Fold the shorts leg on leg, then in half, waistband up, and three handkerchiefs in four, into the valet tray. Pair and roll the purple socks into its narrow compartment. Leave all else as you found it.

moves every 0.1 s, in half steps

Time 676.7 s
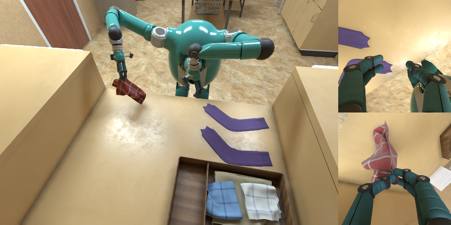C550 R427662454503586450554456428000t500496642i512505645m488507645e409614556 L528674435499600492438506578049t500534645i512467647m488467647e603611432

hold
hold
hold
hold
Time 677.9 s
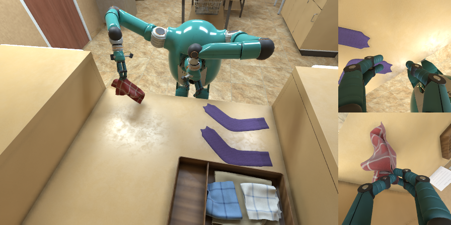C550 R427662454503586450554456428000t500496642i512505645m488507645e409614556 L528674435499600492438506578049t500534645i512467647m488467647e603611432

hold
hold
hold
hold
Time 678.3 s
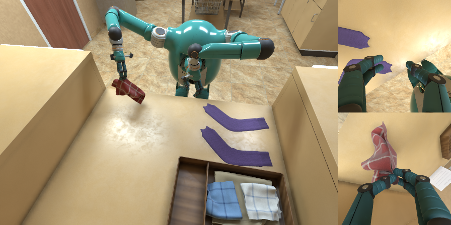C550 R427662454503586450554456428000t500496642i512505645m488507645e409614556 L528674435499600492438506578049t500534645i512467647m488467647e603611432

hold
hold
hold
hold
hold
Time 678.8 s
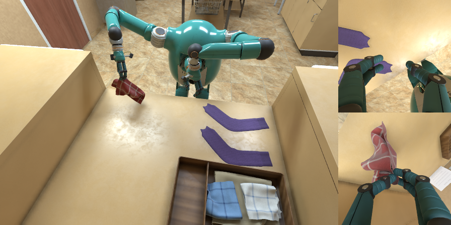C550 R427662454503586450554456428000t500496642i512505645m488507645e409614556 L528674435499600492438506578049t500534645i512467647m488467647e603611432

hold
hold
hold
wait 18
B504499500
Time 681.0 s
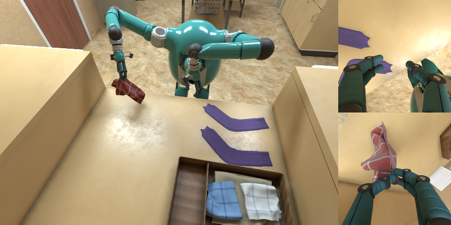C550 R427662454503586450554456428000t500496642i512505645m488507645e409614556 L528674435499600491438506578049t500534645i512467647m488467647e603611432

B514497499
B529494499
B543492499
B551490498
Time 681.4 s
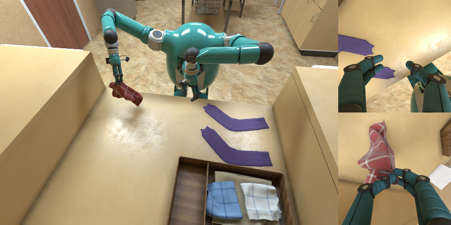C550 R421662441503586450554456428000t500496642i512505645m488507645e404614546 L522674422498600491438506578049t500534645i512467647m488467647e599611421

B550490498
B542491498
B528494499
B511498499
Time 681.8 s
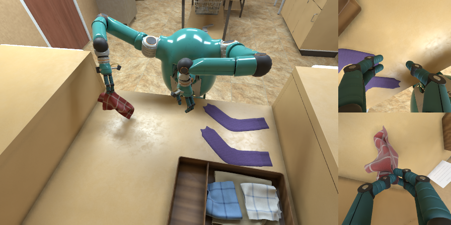C550 R413662426503587450553457427000t500496642i512505645m488507645e397614529 L515675406499600492438506579049t500534645i512467647m488467647e591611404

hold
hold
hold
hold
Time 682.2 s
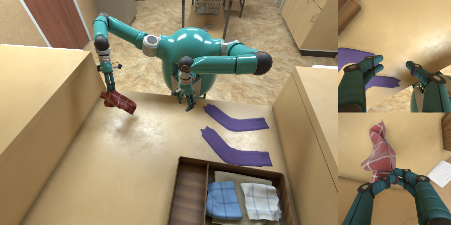C550 R414662428502586450553456427000t500496642i512505645m488507645e397614530 L515674408498600491438506579049t500534645i512467647m488467647e591611404

hold
hold
hold
hold
